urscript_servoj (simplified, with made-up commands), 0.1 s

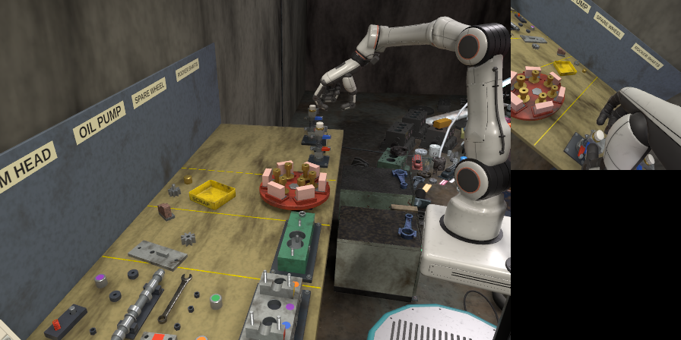R joints 43 9 92 14 75 -90, 552 -278 243, -1 3 -100, 97 26 0, 25, tips 24 34 154, 23 99 157, 9 61 105, -14 57 94, -30 56 85. Torso joints 464. Camera 247 1145 737, 37 -81 -46, -92 -39 -4
servoj([0.7445, 0.1503, 1.5989, 0.2509, 1.3168, -1.5678])
rq_move(208)
set_thumb([0.024, 0.034, 0.154])
set_index([0.023, 0.099, 0.157])
set_middle([0.009, 0.061, 0.105])
set_ring([-0.014, 0.057, 0.094])
set_little([-0.030, 0.056, 0.085])
set_torso([0.464])

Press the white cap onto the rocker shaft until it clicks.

halt
